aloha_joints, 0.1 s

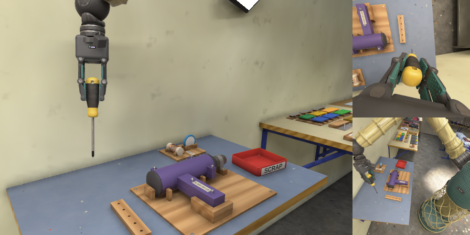R joints 135 28 19 85 -26 -62 -117, 823 -323 289, -7 18 -98, 80 59 5, 31. Torso joints 709. Base. Camera 344 240 411, 38 -89 -25, -92 -39 1
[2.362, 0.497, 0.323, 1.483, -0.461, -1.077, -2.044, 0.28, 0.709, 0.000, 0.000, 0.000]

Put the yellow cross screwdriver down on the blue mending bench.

[2.313, 0.450, 0.353, 1.414, -0.409, -1.097, -1.988, 0.20, 0.709, 0.000, 0.000, 0.000]
